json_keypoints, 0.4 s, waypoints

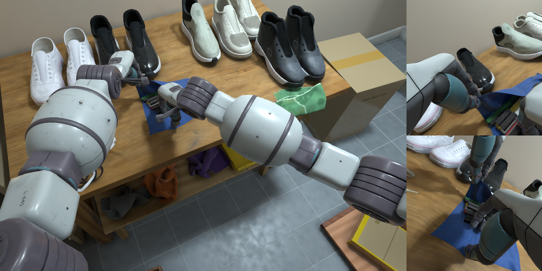R 855 67 783, 11 7 -99, 99 -1 11, 40, tips 21 26 152, 30 86 154, 6 86 154. L 983 126 849, 22 -24 -94, -92 27 -29, 0, tips 22 -52 154, 30 -67 156, 6 -60 154. Base. Camera 310 221 1495, 50 -25 -83, -43 -90 1
{"right": {"points": [842.5, 58.9, 902.3, 825.8, 67.4, 780.1, 885.2, 67.1, 786.5], "thumb": [20.7, 25.7, 152.3], "index": [29.8, 85.6, 154.2], "middle": [5.9, 86.2, 154.3]}, "left": {"points": [956.5, 155.5, 962.2, 974.1, 128.8, 846.1, 992.5, 123.5, 851.8], "thumb": [21.5, -51.8, 153.6], "index": [29.8, -66.7, 155.6], "middle": [6.0, -60.4, 154.2]}, "base": [0.0, 0.0, 0.000]}

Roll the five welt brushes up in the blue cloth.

{"right": {"points": [846.8, 58.8, 898.5, 826.8, 67.2, 776.2, 890.7, 66.9, 782.5], "thumb": [20.7, 22.4, 154.5], "index": [29.8, 86.3, 154.3], "middle": [5.9, 85.5, 154.3]}, "left": {"points": [957.1, 155.5, 962.3, 974.6, 128.9, 846.2, 993.0, 123.5, 851.9], "thumb": [22.5, -67.5, 147.4], "index": [29.1, -54.3, 150.9], "middle": [6.4, -55.6, 151.7]}}
